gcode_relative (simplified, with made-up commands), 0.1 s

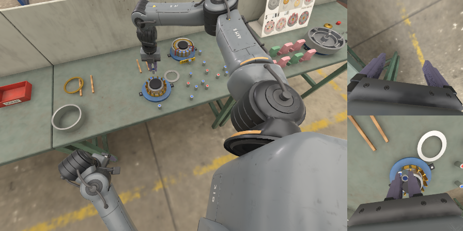R 454 -596 119, 1 -1 -100, -96 -29 0, 19. L 461 -35 84, 0 0 -100, 0 100 0, 94. Base. Head -73 64. Camera 177 -59 739, 12 -42 -90, -96 -29 0

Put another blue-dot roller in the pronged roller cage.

T1 G91 G1 X-0.8 Y0.4 Z0.3 A0.0 B0.0 C0.0 S8.8
